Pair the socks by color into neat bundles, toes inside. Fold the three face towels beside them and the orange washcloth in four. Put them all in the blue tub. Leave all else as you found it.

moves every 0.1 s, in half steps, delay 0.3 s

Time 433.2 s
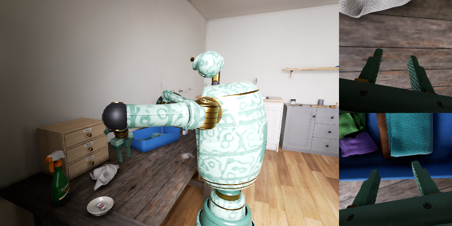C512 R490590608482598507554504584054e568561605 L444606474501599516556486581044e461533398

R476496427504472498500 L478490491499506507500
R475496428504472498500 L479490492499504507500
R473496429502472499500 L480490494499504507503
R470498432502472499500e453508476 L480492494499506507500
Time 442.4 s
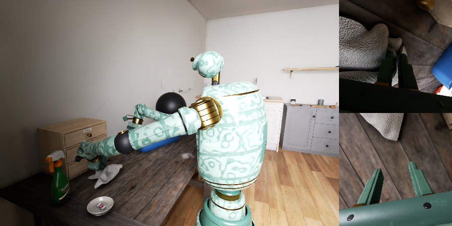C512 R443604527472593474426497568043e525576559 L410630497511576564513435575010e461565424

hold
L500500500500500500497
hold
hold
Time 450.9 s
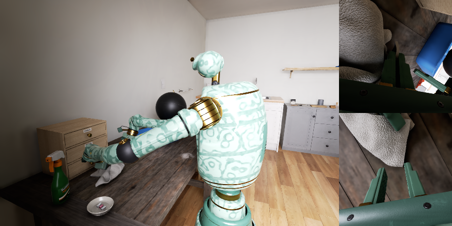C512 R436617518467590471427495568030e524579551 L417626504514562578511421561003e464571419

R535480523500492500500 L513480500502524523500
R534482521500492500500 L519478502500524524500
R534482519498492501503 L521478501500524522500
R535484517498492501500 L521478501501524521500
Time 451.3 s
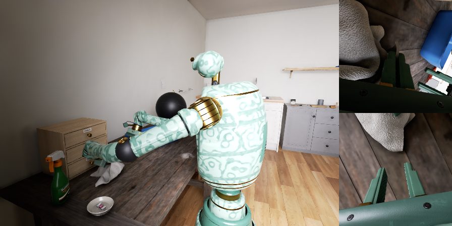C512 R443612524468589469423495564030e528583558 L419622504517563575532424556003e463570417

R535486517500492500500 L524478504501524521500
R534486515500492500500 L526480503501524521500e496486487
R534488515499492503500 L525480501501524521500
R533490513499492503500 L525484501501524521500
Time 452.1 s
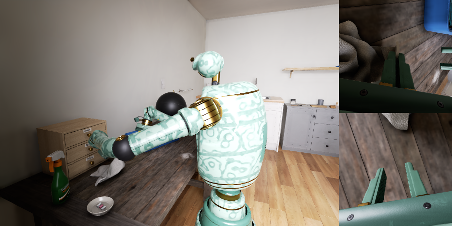C512 R457607531469588465417493555033e538586569 L429614506522569569572441536003e462566412

R528496511497494499500 L531490501504524522500
R528496509 L534490502504524522500
R528494509500496500500 L536490501504524522500
R527496509500496500500 L539492499504524522500
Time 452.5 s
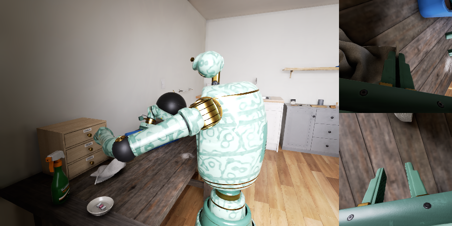C512 R463606533470588462415493552033e543587573 L436612506521571567586454521003e463566409

R526496508498496501500 L540494501506524522500
R526496508498496501500 L542494500506524522500
R525496506498496501500 L544492499504522522500
R525496506498496501500 L544494499504522522500
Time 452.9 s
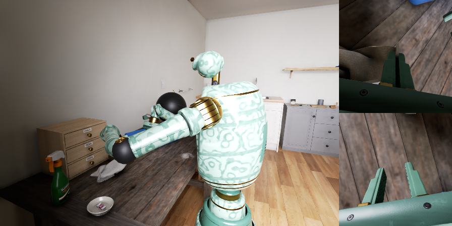C512 R469605535471587461414493550033e547588577 L444611506522572566595469503003e464566406

R524498504500496500500 L547496500504524522500
R523498502500496500500 L548496499504524522500
R523498502498496501500 L544498499505522520500e502496490
R514498502 L529498500503514512500
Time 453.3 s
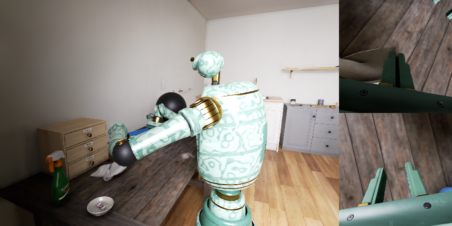C512 R474604536471587460412493547033e551588580 L453610506521574565598486485003e465567403

R504500500499498498500
hold
L500500500500500500500
hold
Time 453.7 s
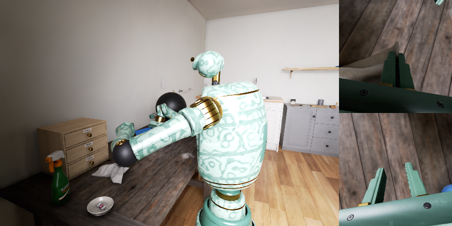C512 R477604537472587459411493546033e554588582 L460609506520574564597496474003e465566401

hold
hold
hold
hold
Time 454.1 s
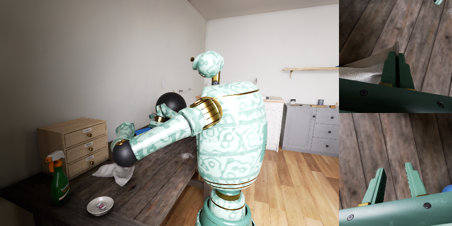C512 R477604537472587458411493545033e554588582 L460609506520574564597496474003e465566401

hold
hold
R488498484494496501500
R476498469485490501497
R469498464483488501500e474512468
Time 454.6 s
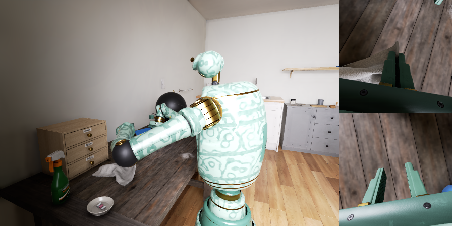C512 R477604537472587458411493545033e554588582 L460609506520574564597496474003e465566401

R470496465483490501500e475512466
R472496465482490500500
R472496465481490502497
R470496465481490502500
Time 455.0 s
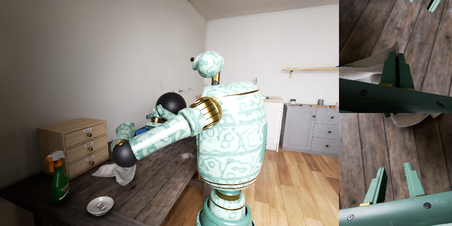C512 R471604530476581446408498539030e548590575 L460609506520574564597496474003e465566401

R470496465483490501500
R472496465483488501500
R474496468485490501500
R484496481489494501500
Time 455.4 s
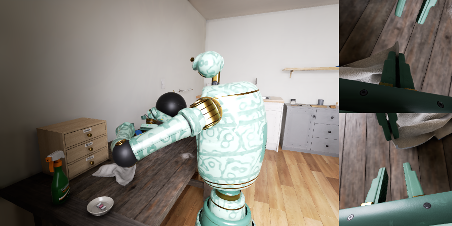C512 R464603522480572434405502531027e542590569 L460609506520574564597496474003e465566401

hold
hold
hold
R498508492
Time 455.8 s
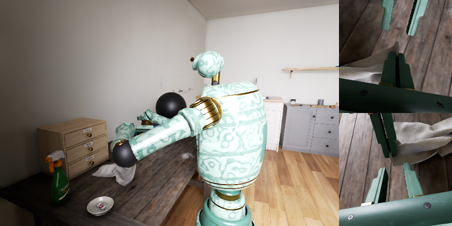C512 R461603518484567427403504525027e538589565 L459609506520574564597496474003e465566401

R498518481
R498520477
R497520479
R497520479
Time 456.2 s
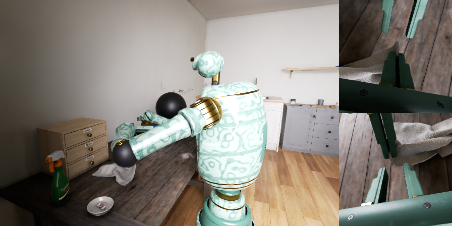C512 R460605516484567427403504525027e538590563 L460609506520574564597496474003e465566401

R498518481
R498510487
R500502496
hold
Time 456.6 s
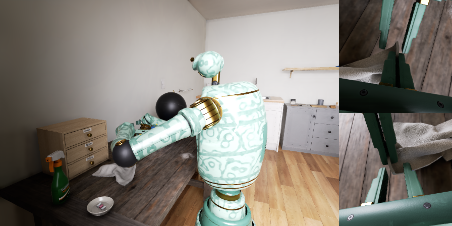C512 R459610511484567427403504525027e538591560 L460609506520574564597496474003e465566401

hold
R502498499500500500496
hold
R502500499500500500496
hold
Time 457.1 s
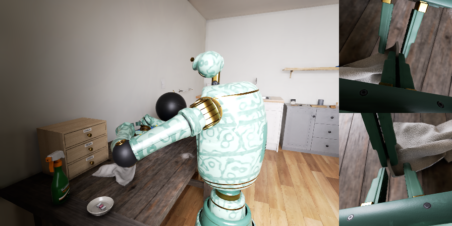C512 R459610511484567427403504526027e538592559 L460609506520574564597496474003e465566401

R500498500500500500496
hold
R500498500500500500496
hold
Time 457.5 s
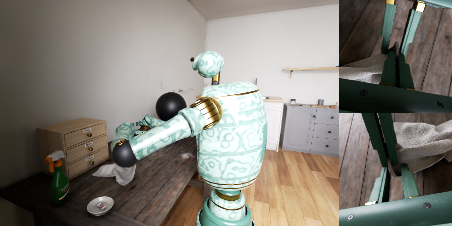C512 R459610511484567427403504526016e538592559 L460609506520574564597496474003e465566401

R500500500500500500497
hold
R500500500501500502497
hold
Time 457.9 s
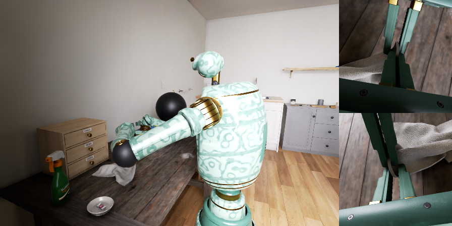C512 R459610511484567427403505525008e538592559 L459609506520574564597496475003e465566401

R499498503500502500505
R499498503500502500497 L506498499500502500500
R500500500500502500497
hold
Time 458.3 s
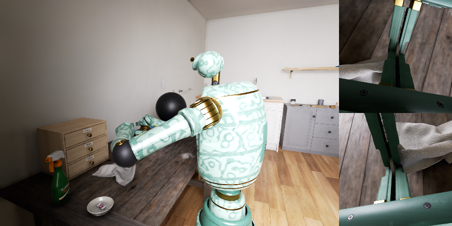C512 R460610511484567427403504525005e538592559 L459609506520574564597496475003e465566401

hold
hold
hold
L504498500500500500508
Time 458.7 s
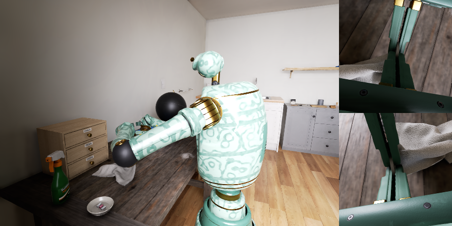C512 R460610511484567427403505525003e538592559 L459609506519574564597497475003e465566401

hold
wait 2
L502498499500502500511
hold
hold
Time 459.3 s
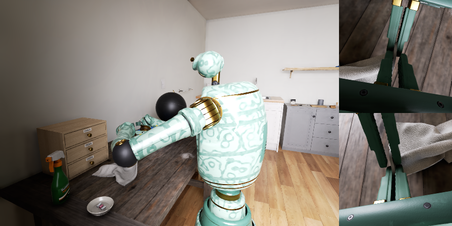C512 R459610511484567427403504526003e538592559 L459609506519574564597497475011e465566401

hold
L500492496
L498478492
L495466485501500497504
L494462478
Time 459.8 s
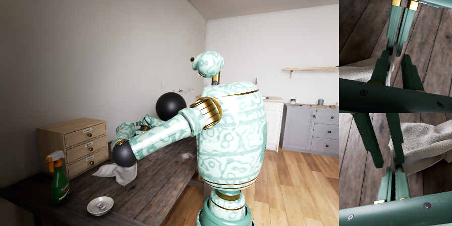C512 R459610511483567427404504526003e538592559 L460609506520574564597497474022e465566401

L492472473496502506505
L488490466488502517500
L487502460483504524500
L488506452481504525500
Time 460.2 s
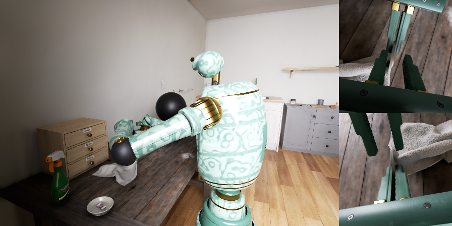C512 R459610511483567427404504526003e538592559 L458602502520574564597496474029e465562397

L489510445481504525505
L488514437480504527500
L488518433480504527503
L487526426481506525500
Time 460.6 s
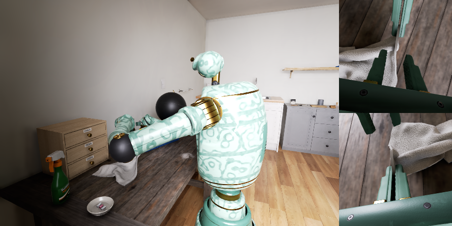C512 R459610511483567427404504526003e538592559 L455603493508584554595509471034e466557392

L486534420481504525503
L487540413481504525500
L491534431485504520500
L495516467492502511500
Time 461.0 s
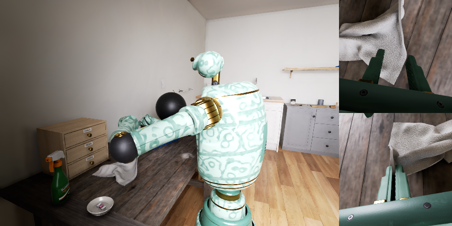C512 R459610511483567427404504526003e538592559 L452608477492591541591523465040e470555383

hold
hold
hold
L495520503491502495500
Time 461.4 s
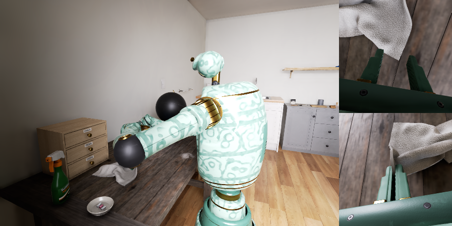C512 R459610511483567427404504526003e538592559 L451613466482593533587531461040e474554377

L487542504483504493503
L483548506479506492500
L485544505479506492500
L488540503479504492500
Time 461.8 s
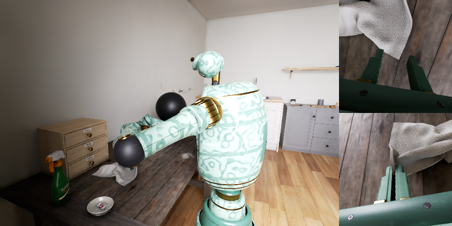C512 R460610511483567427404504526003e538592559 L450616466485594529587527459040e471556381

L489536501479504492503
L493534499479506492500
L496532500481506493500
L496530502488502497500
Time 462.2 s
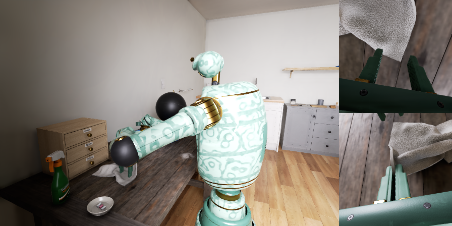C512 R459610511483567427404504526003e538592559 L446626467492599514587514452046e467560392

L496526502
L498524501
L500520500
L500512500
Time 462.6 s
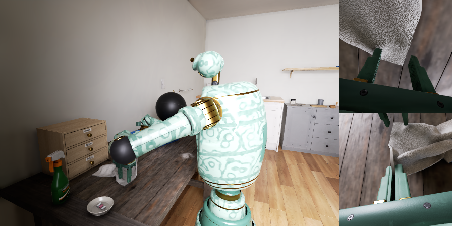C512 R459610511483567427404504526003e538592559 L445633467496600502586505449046e465563398

hold
hold
hold
L500502500500500500496
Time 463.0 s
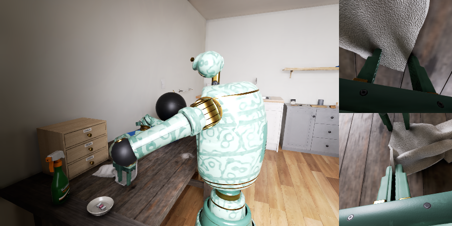C512 R460610511483567427404504526003e538592559 L445636467495600503586505449046e465564399

hold
L502502499500500500496
hold
hold
hold
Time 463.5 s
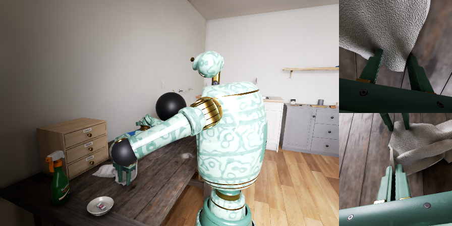C512 R459610511483567427404504526003e538592559 L444636467495600503586506449039e465564399

L502502499499500498496
hold
L501502497499500498497
hold
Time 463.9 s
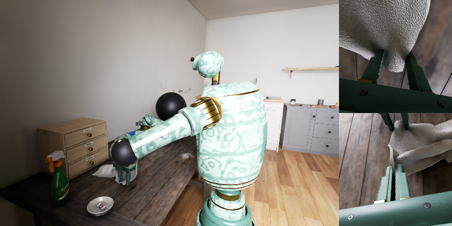C512 R459610511483567427404504526003e538592559 L444636467495600503586506449035e465564399

hold
L502502499500500500500
L502502499500500500496
hold
L503504496499500498497
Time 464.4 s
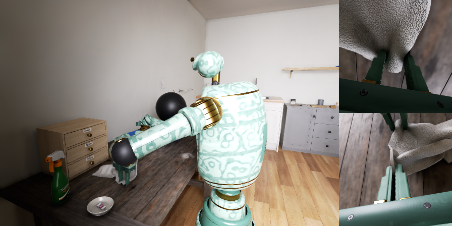C512 R459610511483567427404504526003e538592559 L444636467495600503586506449032e465564399

hold
hold
hold
L502502499500500500496
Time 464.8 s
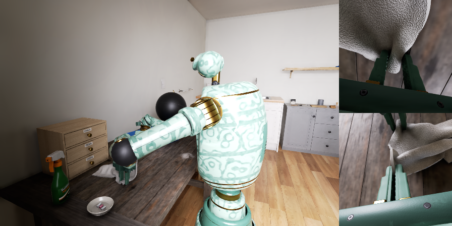C512 R459610511483567427404504526003e538592559 L444636467495600503586506449025e465564399

hold
L503504496499500498497
hold
hold
hold
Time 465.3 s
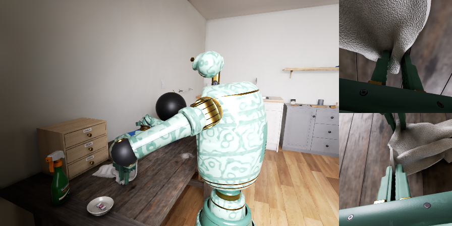C512 R459610511483567427404504526003e538592559 L444636467495600503585506448019e465564398

L502504499500500500496
hold
L504504498499500498497
hold
hold
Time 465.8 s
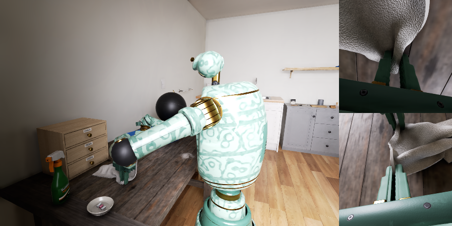C512 R459610511483567427404504526003e538592559 L444636467495600503585506448015e465564398

hold
L502504499499500498496
hold
L501504497500500500500
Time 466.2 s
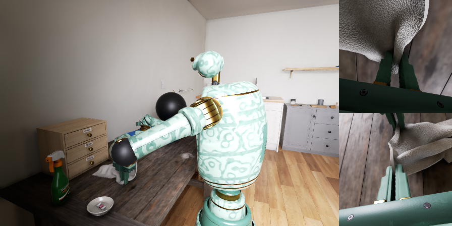C512 R459610511483567427404504526003e538592559 L444636467495600503585506448013e465564398

hold
L502504499500500500497
hold
hold
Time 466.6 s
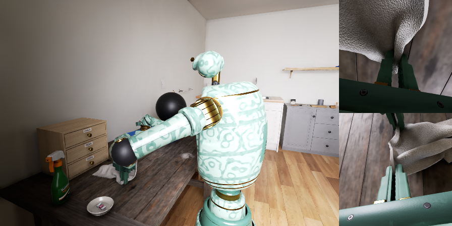C512 R459610511483567427404504526003e538592559 L444636467495600503585506448010e465564398

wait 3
R501490506504504503500 L502490499500498500500
R502482510506506504500 L502476499501498502500
R503476512506508504500e508502507 L500466500502498504497
R504474513506508504500 L500462504504498503500
R505472515506508504500 L500458504504500503500
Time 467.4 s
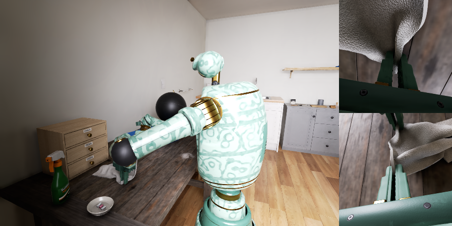C512 R459609512481568429404503528003e539592561 L444635467495600503586506449009e465563398

R505470515506510504500 L500454504503500505500
R504468518507508506500 L497450508503498505497
R506466522510508506500 L496446511
R505464524512508507500 L494440516503498501500
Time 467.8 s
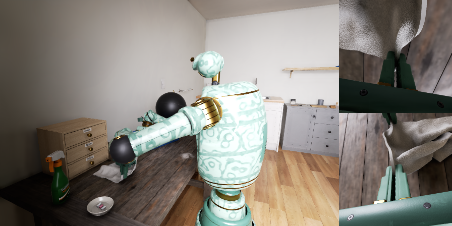C512 R460603515475571434406499534003e540591564 L444626468492600505586510450006e464559396

R504460527512508507500 L492436520504498503500
R504458527512508506500 L488432521503498505500
R502456528512508506500 L486432522502498504505
R501458526512508506500e493480519 L488436521504498503500
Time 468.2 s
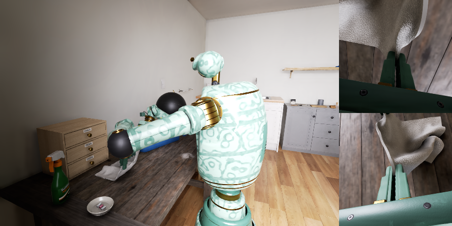C512 R461595520468574441408491539003e541588569 L443614471489599507587513452005e462553397

R499460521510506506500 L487440519504498503500
R497460517509504505500 L488444517502498504500
R497460517508504503500 L489446514502498504500
R496462515508504503500 L489448514504498503500
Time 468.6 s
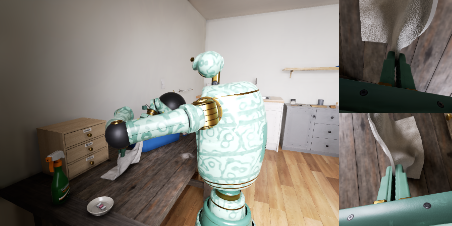C512 R462586525461577450412484544003e539584574 L440600476487599509587516453005e460547400

R495462513506504504500 L489450514504500503500
R495462513505504502500 L491452513504500503500
R493462514505504502500 L491454513504500503500
R493462512505504502500 L490456511504498503500
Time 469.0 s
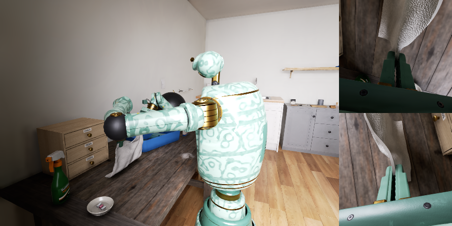C512 R461578529458579456413479545003e536577577 L437588479484598511587519455005e459541403

R493464512505504502500 L490458511502498504500
R491466513506504504500e485474501 L489460510502500504500
R492468511506504504500e486476498 L489464510504500503500
R495478504 L494478505
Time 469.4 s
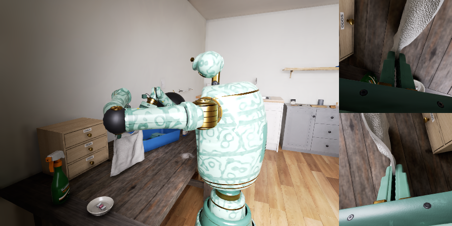C512 R459570532455580460415476547003e534570580 L435578482483598513587522456005e458536406

hold
R500498500
hold
hold
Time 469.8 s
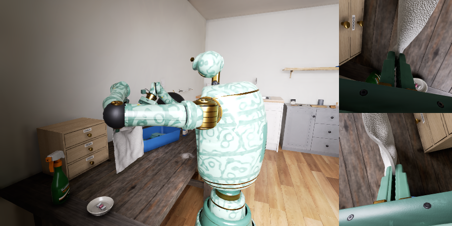C512 R458564533453581464416473548003e532566580 L433572484481597515587523456005e458534407

hold
hold
hold
hold
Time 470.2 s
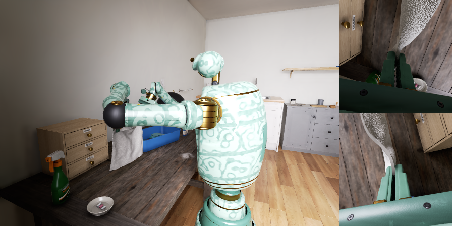C512 R458564533453581464416473548003e532566580 L433573484481597515587523456005e458534407

hold
hold
hold
hold
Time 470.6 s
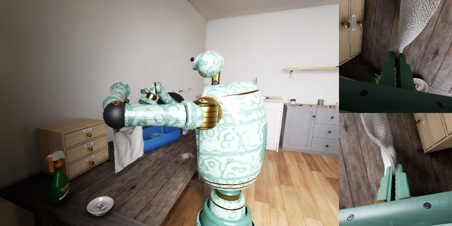C512 R458564533453581464416473548003e532566580 L433573484481597515587523456005e458534407

hold
hold
hold
hold
